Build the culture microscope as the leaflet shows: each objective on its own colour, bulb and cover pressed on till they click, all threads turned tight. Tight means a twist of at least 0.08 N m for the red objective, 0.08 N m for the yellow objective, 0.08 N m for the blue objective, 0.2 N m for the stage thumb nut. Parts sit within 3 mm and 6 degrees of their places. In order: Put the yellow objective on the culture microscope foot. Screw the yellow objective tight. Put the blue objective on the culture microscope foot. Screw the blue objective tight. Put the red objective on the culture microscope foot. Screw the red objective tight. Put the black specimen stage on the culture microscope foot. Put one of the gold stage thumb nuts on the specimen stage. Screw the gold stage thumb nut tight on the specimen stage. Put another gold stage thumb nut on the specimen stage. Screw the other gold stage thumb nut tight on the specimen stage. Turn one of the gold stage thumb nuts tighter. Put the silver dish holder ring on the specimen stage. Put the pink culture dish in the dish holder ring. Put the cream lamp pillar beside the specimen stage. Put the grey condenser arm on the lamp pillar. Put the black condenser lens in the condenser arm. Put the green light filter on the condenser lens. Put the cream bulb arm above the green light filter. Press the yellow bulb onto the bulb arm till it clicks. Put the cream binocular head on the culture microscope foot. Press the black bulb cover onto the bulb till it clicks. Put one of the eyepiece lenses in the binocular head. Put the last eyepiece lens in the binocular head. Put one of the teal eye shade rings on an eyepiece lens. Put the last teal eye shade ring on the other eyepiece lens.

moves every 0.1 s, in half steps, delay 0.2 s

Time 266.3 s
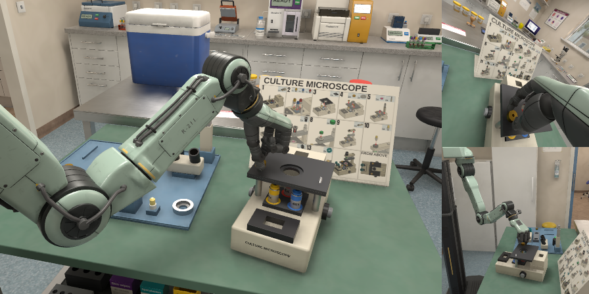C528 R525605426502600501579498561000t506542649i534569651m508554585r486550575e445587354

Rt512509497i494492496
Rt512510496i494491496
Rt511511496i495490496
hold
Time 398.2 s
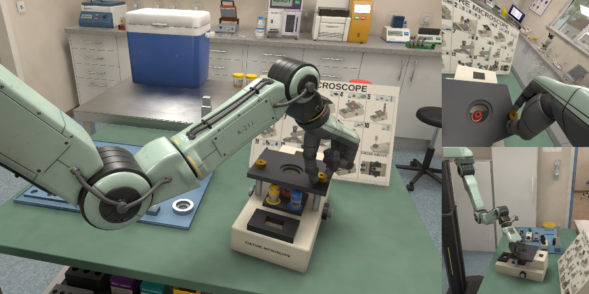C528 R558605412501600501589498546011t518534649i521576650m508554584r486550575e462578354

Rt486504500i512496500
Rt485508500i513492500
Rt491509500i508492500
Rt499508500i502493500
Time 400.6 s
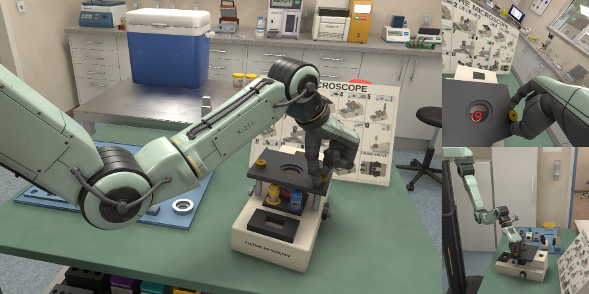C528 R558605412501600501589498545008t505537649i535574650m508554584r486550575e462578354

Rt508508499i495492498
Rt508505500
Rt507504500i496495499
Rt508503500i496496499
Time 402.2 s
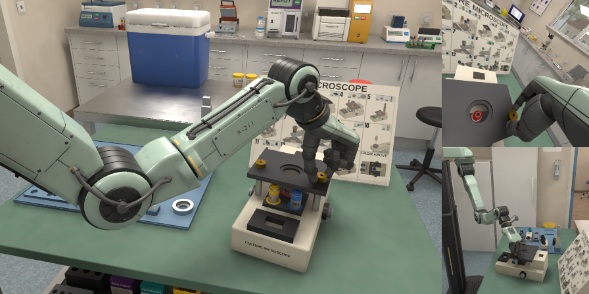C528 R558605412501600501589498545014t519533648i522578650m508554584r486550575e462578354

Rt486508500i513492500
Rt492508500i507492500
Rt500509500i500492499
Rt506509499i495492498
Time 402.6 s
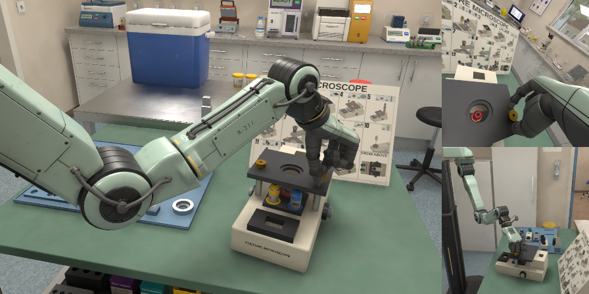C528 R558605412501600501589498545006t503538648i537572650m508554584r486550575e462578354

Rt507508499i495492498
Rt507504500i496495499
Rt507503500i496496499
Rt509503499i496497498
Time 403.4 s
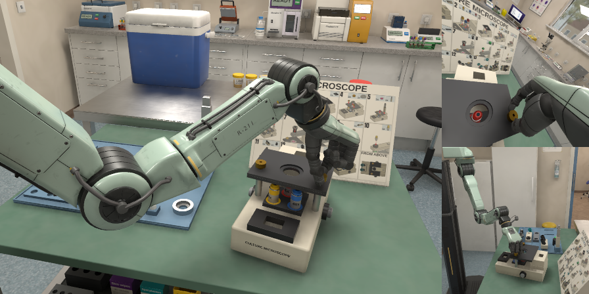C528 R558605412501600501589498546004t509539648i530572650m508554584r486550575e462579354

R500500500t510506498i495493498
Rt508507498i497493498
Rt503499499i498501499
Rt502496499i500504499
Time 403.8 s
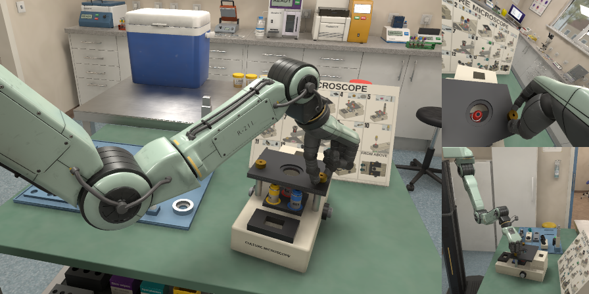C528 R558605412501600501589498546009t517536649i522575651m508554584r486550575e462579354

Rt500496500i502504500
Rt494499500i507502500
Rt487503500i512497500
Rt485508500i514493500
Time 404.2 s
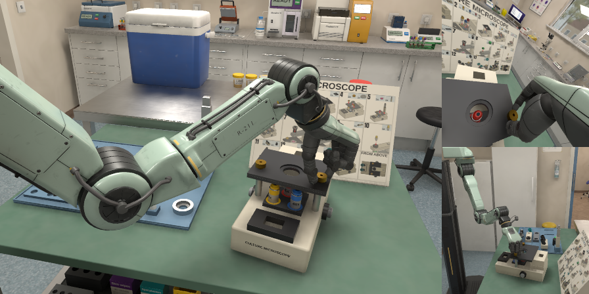C528 R558605412501600501589498545015t518532648i522579650m508554584r486550575e462579354

Rt489509500i509492500
Rt497508500i502492500
Rt504508500i497492499
Rt507508499i495491498
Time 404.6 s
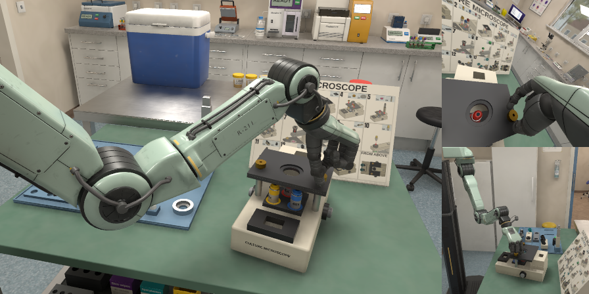C528 R558605412501600501589498545003t502540648i537571650m508554584r486550575e462578354

Rt507505500i496494499
Ri496495498
Rt507504500
Ri496496498
Rt508503499i496496498
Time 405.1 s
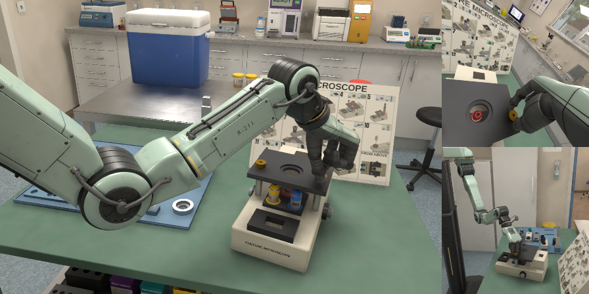C528 R558605412501600501589498545000t505543649i534568651m508554584r486550575e462578354

Rt509503499i496496498
Rt509504499i496495498
hold
Rt507505499i497495498
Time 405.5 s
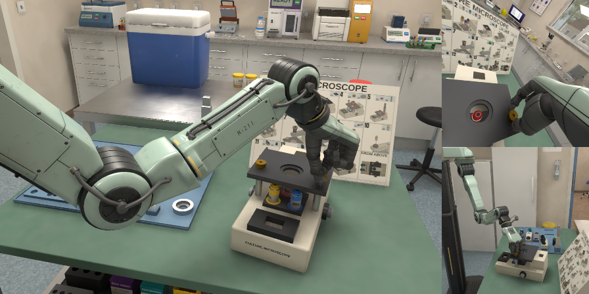C528 R558605412501600501589498546003t507541648i531571650m508554584r486550575e462578354

Rt502499500i499501500
Rt500497499i501503499
Rt499497499i503503499
Rt497499500i504501500
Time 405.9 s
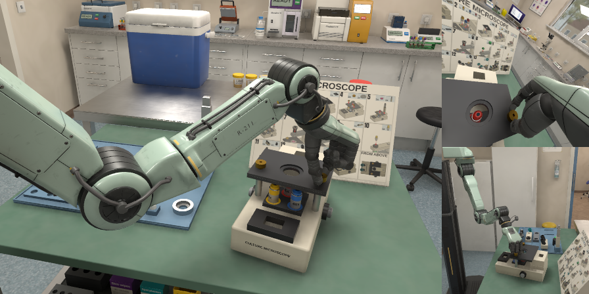C528 R558605412501600501589498546006t510538649i529573651m508554584r486550575e462578354

Rt494501500i505499500
Rt493504500i506496500
Rt494506500i505495500
Rt499506500i502495500
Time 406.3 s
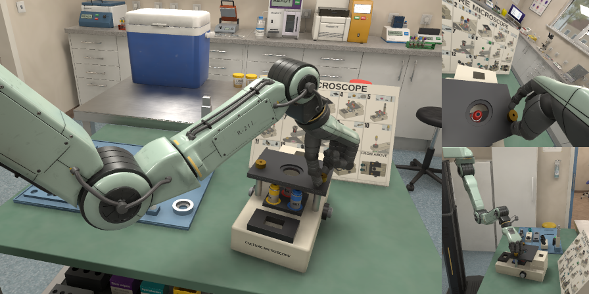C528 R558605412501600501589498545009t506536648i533575650m508554584r486550575e462578354

Rt503507500i497493499
Rt507508499i495492498
Rt508505500i495494499
hold
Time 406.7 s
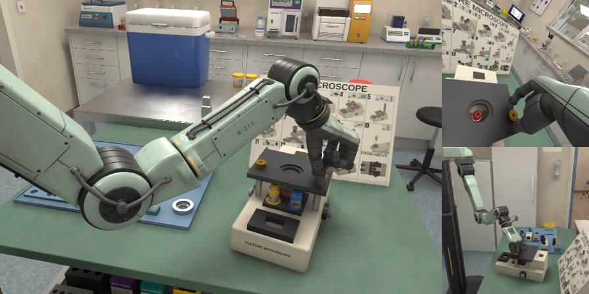C528 R558605412501600501589498545000t503543648i537569650m508554584r486550575e462578354

hold
hold
Ri497494498
hold
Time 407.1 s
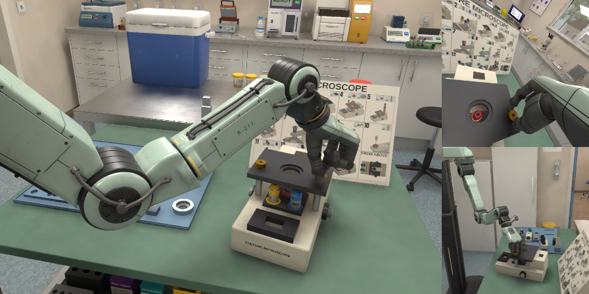C528 R558605412501600501589498546000t505543648i534569651m508554584r486550575e462578354

Rt506504500i497495498
hold
hold
Rt504507499i498493498
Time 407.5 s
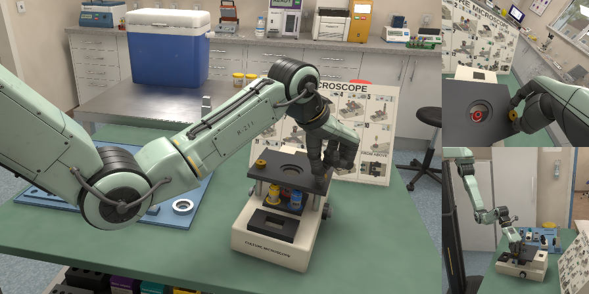C528 R558605412501600501589498546000t505542649i533569651m508554584r486550575e462578354

Rt502504499i500495498
Rt498500499i502500499
Rt496497499i503502499
Rt499496500i501504500
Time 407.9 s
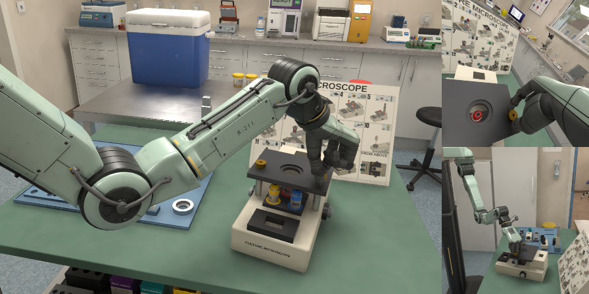C528 R558605412501600501589498545001t505542648i534570650m508554584r486550575e462578354

Rt505493500i495506500
Rt511493500i489507500
Rt513494500i487505500
Rt498501500i501499500
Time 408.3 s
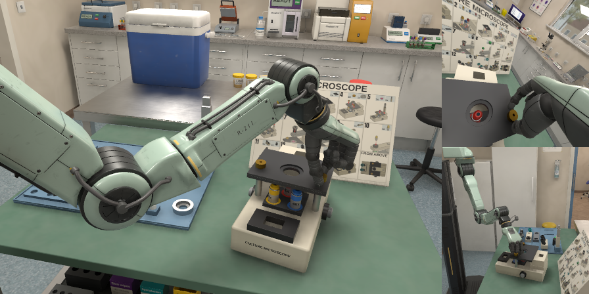C528 R558605412501600501589498545009t507536648i532575650m508554584r486550575e462579354

Rt503500500i498501500m500499504r500499502
Rt505499500i496502500m499499506r500499505
Rt508501500i494502500
Rt503505500i497497500m500500502
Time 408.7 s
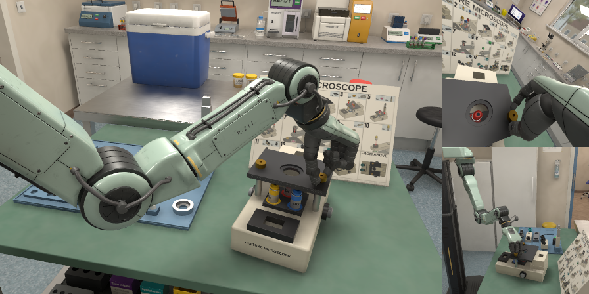C528 R558605412501600501589498545012t514534648i525578650m508553586r486549576e462578354

Rt501504500i499495500
Rt500499500i500495500
Ri500494500
Rt501504499i501496499m500500499
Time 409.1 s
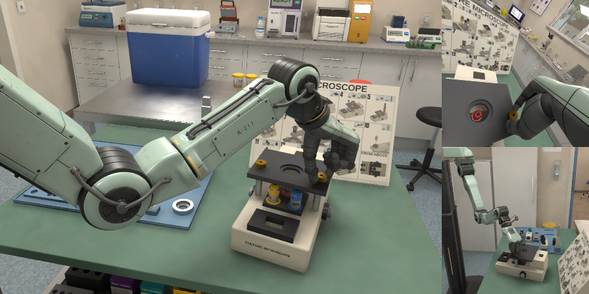C528 R558605412501600501589498545010t519535649i521576651m508552590r486549580e462578354

Rt501509498i501492497m500500497r500500497
Rt502513497i502489496m500499496
Rm500500496r500500496
Rt501511498m500500496r500500497
Rm500500496r500500497
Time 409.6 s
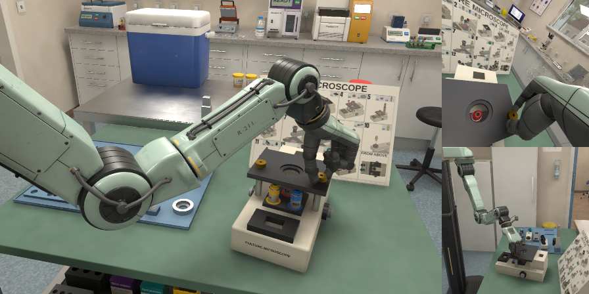C528 R558605412501600501589498545008t519536648i521574650m508552586r486549577e462578354

Rm500500496r500500497
Rm500500496r500501497
Rm500500496r500501497
hold
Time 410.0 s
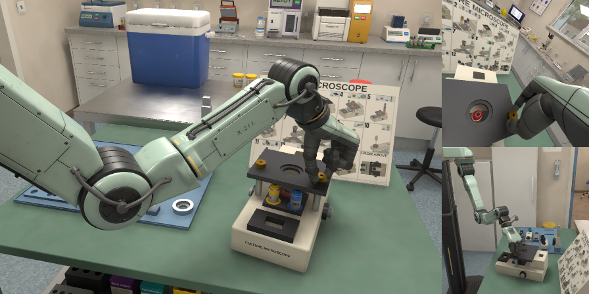C528 R558605412501600501589498545008t519536649i521574650m508552581r486549573e462578354

Rm500501497r500501497
hold
hold
Rm500501499r500501499
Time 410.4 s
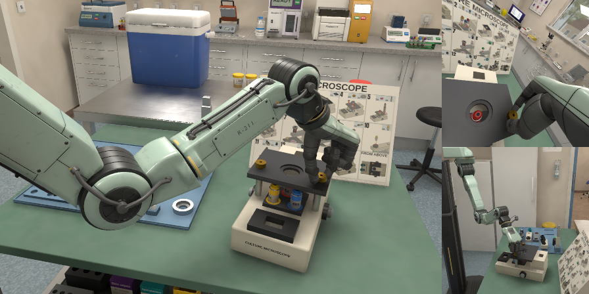C528 R558605412501600501589498545008t519536649i521574650m508553577r486550569e462578354

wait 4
Ri501490497m500500501r500500501
Rt500499500i500501500m500500502r500499502
Rt499495500i501505500m500500503r500499503
Rt495496500i505503500m500500503r500499503
Rt489501500i511499500m500500503
Rt485506500i514494500r500500502
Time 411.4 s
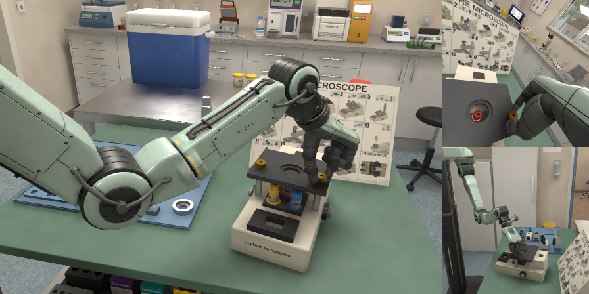C528 R558605412501600501589498545013t519533649i522578650m508554578r486550570e462578354

Rt487509500i512492500m500500502
Rt495509500i504492500r500500502
Rt505511499i497490498m500500502
Rt510512499i493488497
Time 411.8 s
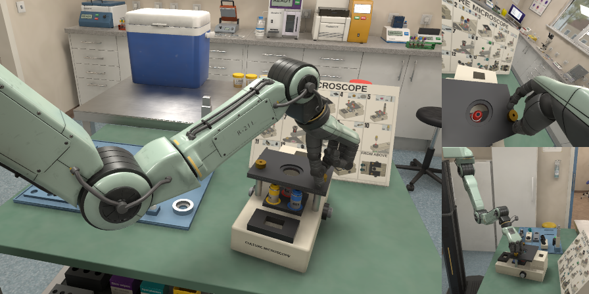C528 R558605412501600501589498545005t502539649i538572650m508554581r486550573e462578354

Rt511507499i494491497r500500501
Ri495492497
Rt511506499i495493497
Rt512507498i495493496m500500501
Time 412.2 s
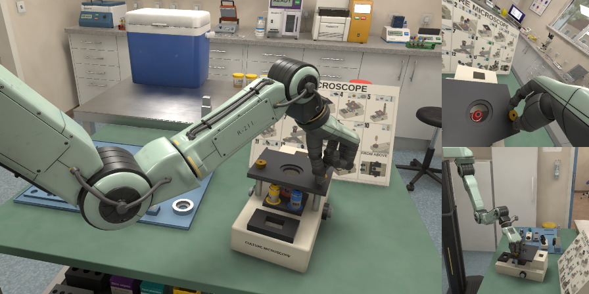C528 R558605412501600501589498545000t505544649i534568650m508554583r486550574e462579354

Rt513507498i494492496
Rt513508497i493491496
Rt513510497i493490496
Rt512511496i494489496
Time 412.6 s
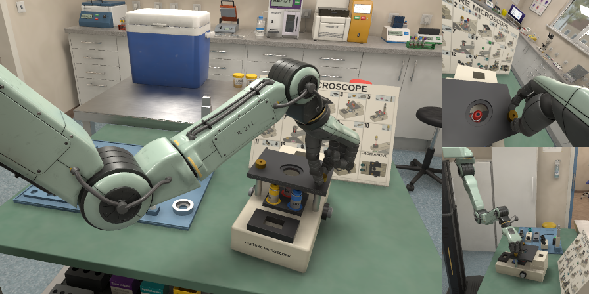C528 R558605412501600501589498546004t510539649i530571650m508554583r486550574e462579354

Rt511513496r500500501
Rt505500500i498501500
Rt503498500i500503500
Rt502496500i500505500
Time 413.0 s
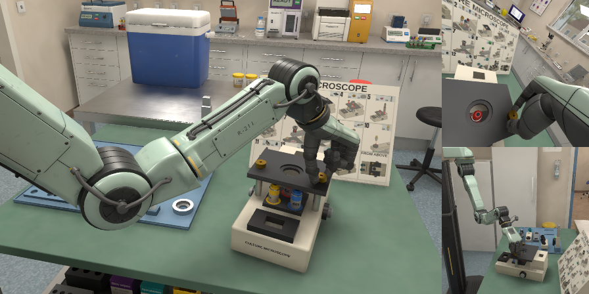C528 R558605412501600501589498546009t519536649i521574650m508554583r486550575e462579354

Rt498497500i502503500
Rt491500500i508500500
Rt484505500i513495500
Rt484509500i514492500
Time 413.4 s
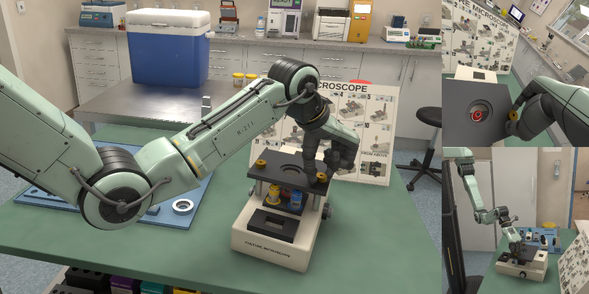C528 R558605412501600501589498545015t519532649i522579650m508554584r486550575e462578354

Rt491509499i509492499
Rt501510499i501491498
Rt508511499i494489497
Rt510511499i493488497
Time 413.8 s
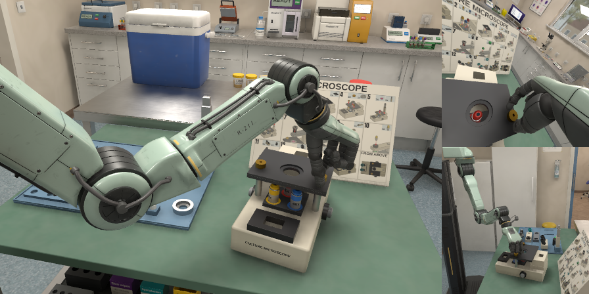C528 R558605412501600501589498545002t502541649i538570650m508554584r486550575e462578354

Rt511507500i495492498
Rt511507499i495492497
Rt512507498i494492496
Rt513507498i494492496
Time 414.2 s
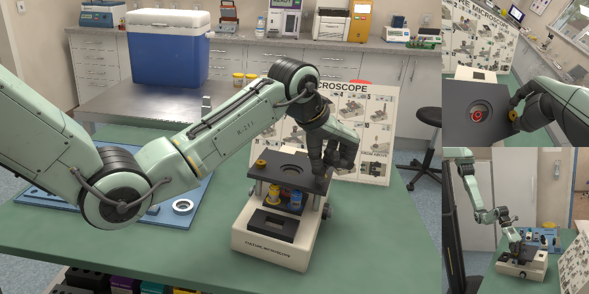C528 R558604412501600501589498545000t506543649i534568650m508554584r486550575e462578354

Rt513508497i493492496
Rt514510497i493491496
Rt514511497i494490496
Ri496489496
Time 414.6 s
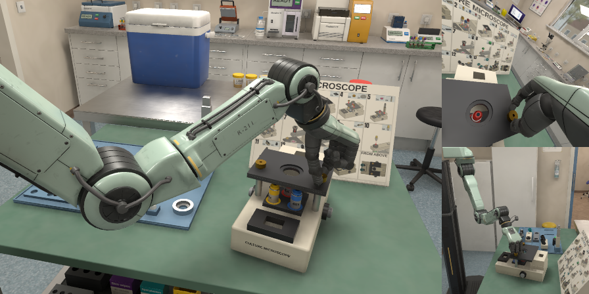C528 R558605412501600501589498546006t511538649i528572650m508554584r486550575e462578354

Rt509514496
Rt503499499i498502500
Rt502496499i499504500
Rt500496500i500504500
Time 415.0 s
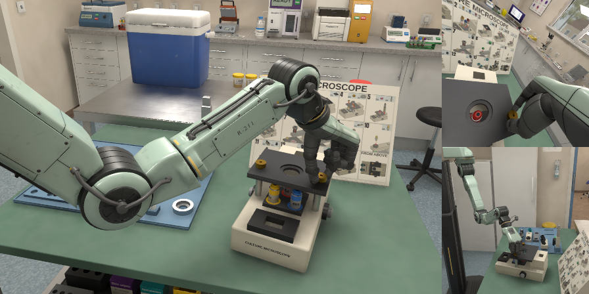C528 R558605412501600501589498546009t519536649i521575650m508554584r486550575e462578354

Rt494498500i505502500
Rt487503500i512498500
Rt484508500i515493500
Rt488509500i512491500
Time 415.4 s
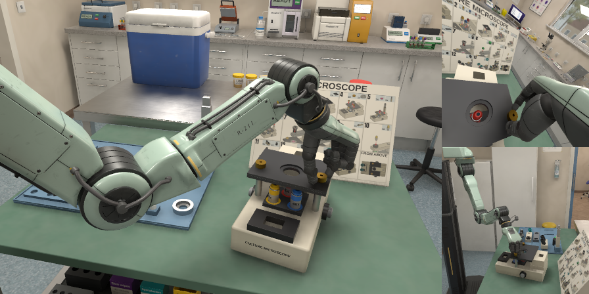C528 R558605412501600501589498545015t516532649i524579650m508554584r486550575e462578354

Rt496509500i503491499
Rt505511499i496489497
Rt510512499i493488497
Rt511507500i494491498
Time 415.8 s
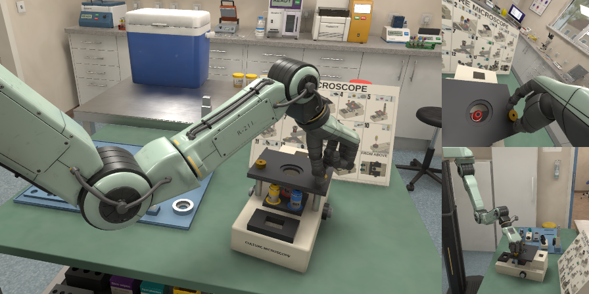C528 R558605412501600501589498545000t503542649i537568650m508554584r486550575e462578354

Rt511507499i495492497
Rt512507499i495492496
Rt512507498i494492496
Rt513508498i493492496
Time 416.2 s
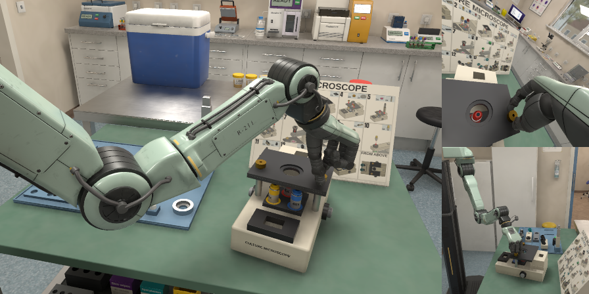C528 R558605412501600501589498545000t506542649i534568650m508554584r486550575e462578354

Rt514509497i493491496
Rt514510497i494490496
Rt513512496i495489496
Rt511513496
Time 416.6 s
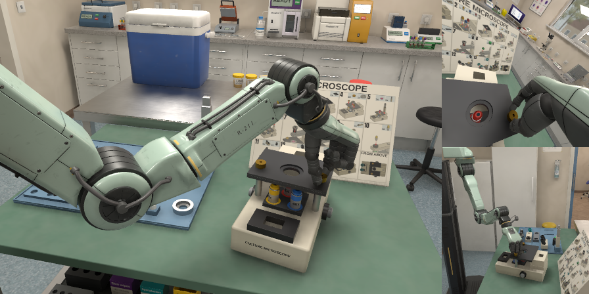C528 R558605412501600501589498546007t512537649i527573650m508554584r486550575e462578354

Rt505500500i498501500
Rt502497500i499504500
Rt500496500i499504500
Rt496497499i503503499
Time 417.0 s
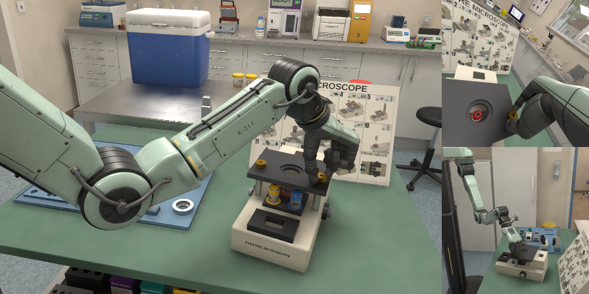C528 R558605412501600501589498546011t521535649i521576651m508554584r486550575e462578354

Rt489501500i509500500
Rt484506500i514495500
Rt485509500i514492500
Rt493509499i507491499
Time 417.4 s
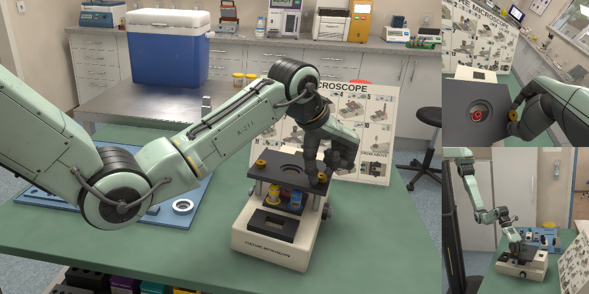C528 R558605412501600501589498545014t513533649i528578650m508554584r486550575e462578354

Rt503510499i499490498
Rt509512499i494488497
Rt510511499i493488497
Rt511507500i495492498
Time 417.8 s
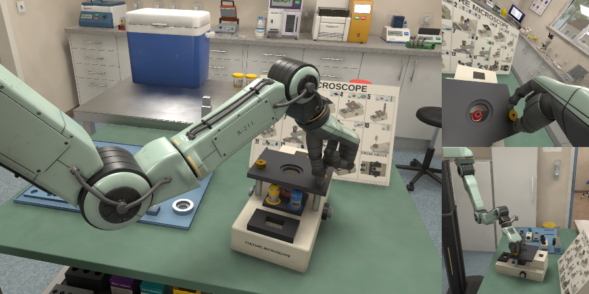C528 R558605412501600501589498545000t504543649i537568649m508554584r486550575e462578354

Ri495492497
Rt512507498i494492496
Rt513507498i493492496
Rt514508497i493492496
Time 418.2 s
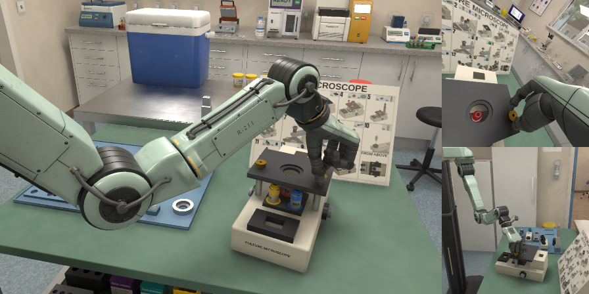C528 R558604412501600501589498545000t506542649i534569650m508554584r486550575e462578354

Rt514510497i493491496
Rt514512496
Rt512513496i497488496
hold
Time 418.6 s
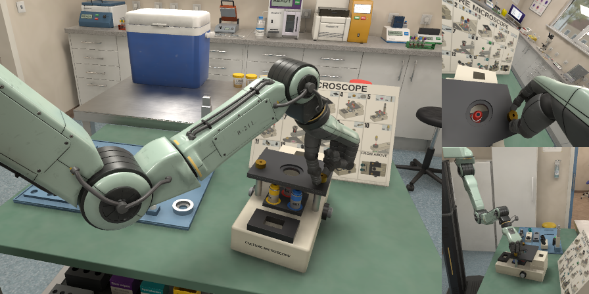C528 R558605412501600501589498546008t514537649i524574650m508554584r486550575e462578354

Rt503499500i498502500
Rt502496500i499505500
Rt500497500i501504500
Rt493499500i507501500
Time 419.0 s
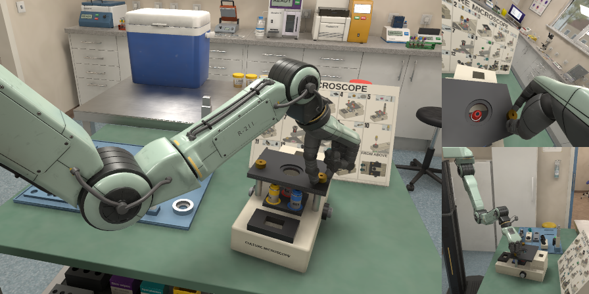C528 R558605412501600501589498545012t519534649i521576650m508554584r486550575e462579354

R500500500t486504500i513496500
Rt484508500i515492500
Rt489509499i510492499
Rt499510499i502491498
